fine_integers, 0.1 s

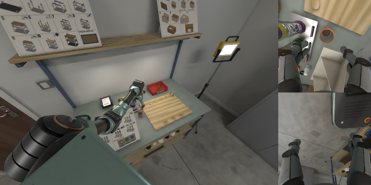R 74 -278 641, 14 -4 -99, 5 100 -4, 126, tips 0 -75 146, 12 74 147, -12 74 147. L 559 363 1033, 0 0 -100, -21 -98 -1, 85, tips 0 52 145, 12 -50 147, -12 -50 147. Base. Head 35 43. Camera 121 47 1699, 59 42 -69, 57 -82 0
7426,-27806,64099,650,30013,-579,12610,0,-7489,14559,1151,7366,14673,-1152,7365,14673,55899,36271,103292,-31189,3308,-35,8489,0,5161,14526,1151,-5030,14658,-1152,-5047,14661,0,0,0,6122,7553

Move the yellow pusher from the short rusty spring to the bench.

7399,-27781,64118,650,29997,-592,12610,0,-7487,14560,1152,7360,14675,-1151,7360,14675,52482,39558,106694,-31206,3172,-21,8525,0,5185,14523,1151,-5065,14623,-1152,-5089,14658,11,-5,-3,6101,7553
